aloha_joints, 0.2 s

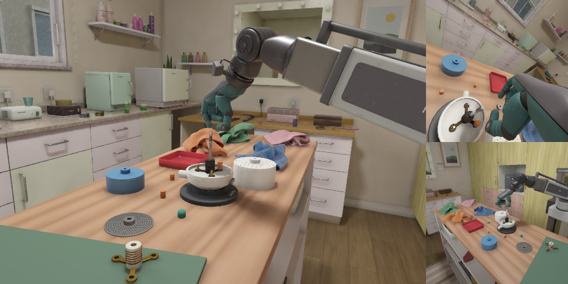R joints 20 108 66 -7 -70 12, 646 -221 156, 3 0 -100, 85 -53 2, 12, tips 17 26 104, 17 69 105, 6 36 86, -9 31 78, -18 32 70. Torso joints 554. Base. Camera 368 434 284, 39 -90 -22, -92 -40 3
[0.344, 1.885, 0.066, -0.128, -1.229, 0.217, 0.12, 0.017, 0.026, 0.104, 0.017, 0.069, 0.105, 0.006, 0.036, 0.086, -0.009, 0.031, 0.078, -0.018, 0.032, 0.070, 0.554, 0.000, 0.000, 0.000]

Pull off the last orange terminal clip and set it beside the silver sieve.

[0.378, 1.835, 0.047, -0.029, -1.182, 0.042, 0.12, 0.017, 0.026, 0.104, 0.017, 0.069, 0.105, 0.006, 0.036, 0.086, -0.009, 0.031, 0.078, -0.018, 0.032, 0.070, 0.554, 0.000, 0.000, 0.000]
